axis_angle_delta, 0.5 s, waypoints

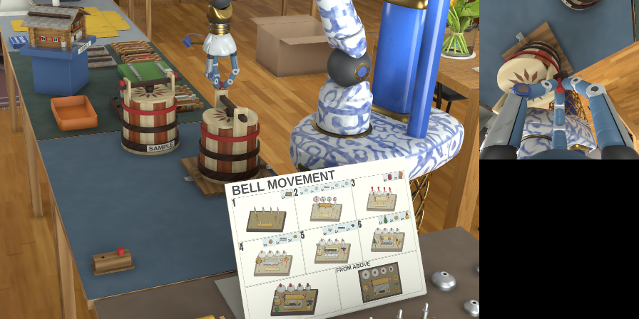R 210 -328 245, -5 -1 -100, -98 -17 5, 10, tips 0 -11 145, 11 7 146, -12 8 146. Base. Camera 1380 1038 899, -61 -66 -44, -75 66 4

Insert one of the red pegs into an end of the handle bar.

position: 0.0 0.0 -0.1; rotation: -0.91 -0.21 -0.36 0.1; gripper: 0.0; thumb: 0.0 0.3 -0.2; index: -0.9 -0.3 -0.4; middle: 1.1 -0.5 -0.6
base: 0.0 0.0 0.0
